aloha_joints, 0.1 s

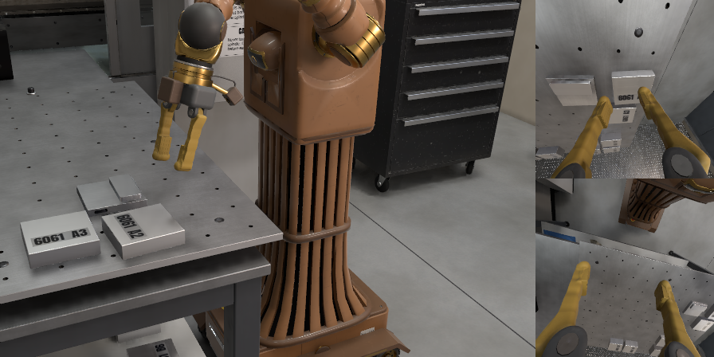R joints 136 32 86 98 131 103 -110, 365 -124 292, 0 0 -100, 0 100 0, 100. L joints 135 2 -43 81 42 -47 -36, 546 498 115, 31 13 -94, -33 94 2, 42. Torso joints 322. Camera 819 1378 511, -41 -81 -43, -90 44 3
[2.352, 0.044, -0.743, 1.409, 0.741, -0.828, -0.623, 0.42, 2.368, 0.556, 1.498, 1.718, 2.283, 1.802, -1.918, 1.00, 0.322]

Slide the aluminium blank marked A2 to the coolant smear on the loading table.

[2.198, 0.112, -0.716, 1.236, 0.809, -0.729, -0.540, 0.42, 2.368, 0.555, 1.498, 1.717, 2.284, 1.803, -1.918, 1.00, 0.322]
